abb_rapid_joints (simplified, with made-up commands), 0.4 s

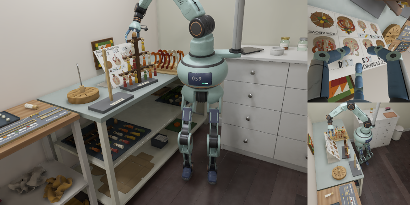R joints 120 37 92 40 62 -108, -173 -531 1031, 43 -22 -88, 72 -50 48, 44, tips 0 -30 146, 26 15 146, -26 15 147. Torso joints 288. Base. Camera 1442 134 1283, -87 -28 -40, -28 96 -7
MoveAbsJ [119.7,37.3,92.3,40.3,62.3,-108.3], v10, fine, tool0;
g_MoveTo 43.9;
Set_thumb [0.0,-30.3,146.4];
Set_index [25.6,15.0,146.4];
Set_middle [-25.8,15.1,146.6];
Set_torso [288.0];
Set_base [0.0,0.0,0.0];

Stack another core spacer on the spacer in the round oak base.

MoveAbsJ [130.3,41.8,89.5,38.0,66.8,-118.6], v300, fine, tool0;
Set_thumb [0.0,-30.4,146.4];
Set_index [25.7,15.1,146.3];
Set_middle [-25.7,15.1,146.6];
